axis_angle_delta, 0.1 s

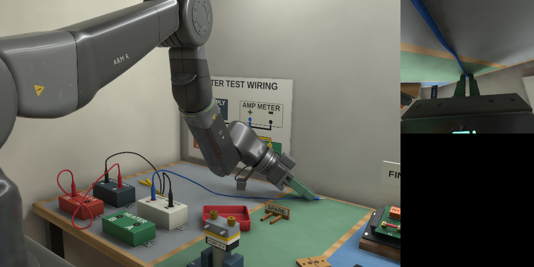R 815 -34 15, 45 -67 -60, 83 56 0, 8. Base. Camera -28 -394 347, 75 63 -20, 64 -77 0

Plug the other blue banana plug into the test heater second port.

position: -0.1 -0.1 -0.2; rotation: -0.11 0.94 -0.33 0.1; gripper: 0.0
base: 0.0 0.0 0.0
